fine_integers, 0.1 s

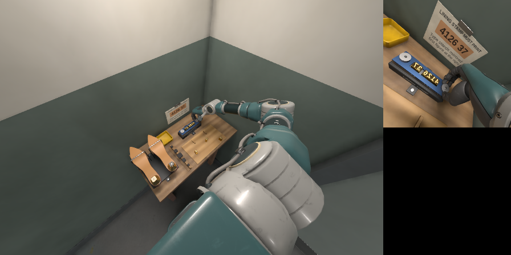R 497 -456 862, 0 0 -100, 99 10 0, 15, tips 11 32 124, 25 61 125, 6 63 125, -10 43 56, -22 42 51. Base. Head -42 55. Camera 105 -54 1578, 42 -38 -82, -67 -74 0
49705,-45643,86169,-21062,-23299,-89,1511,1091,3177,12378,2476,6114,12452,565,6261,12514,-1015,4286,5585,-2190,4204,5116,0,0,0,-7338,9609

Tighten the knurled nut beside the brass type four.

49796,-45867,86253,-21909,-22612,-65,20,2068,5763,11383,2197,5145,12130,533,4946,11937,-1024,4298,5563,-2125,4117,5192,-2,-25,-2,-7334,9607
